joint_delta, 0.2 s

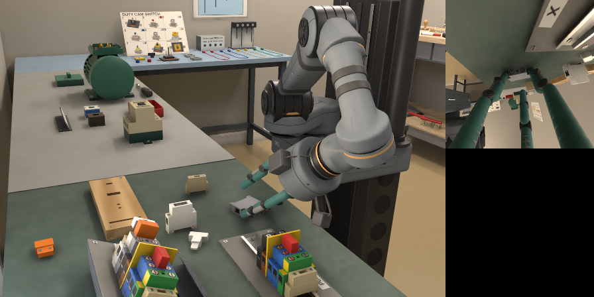R joints -29 -46 43 91 -61 110 91, 376 261 31, 25 -73 -64, 72 58 -38, 56. Torso joints 575. Base. Camera 756 975 437, -37 -86 -35, -92 40 1

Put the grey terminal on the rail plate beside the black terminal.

R500500500500500500500477 B500500500
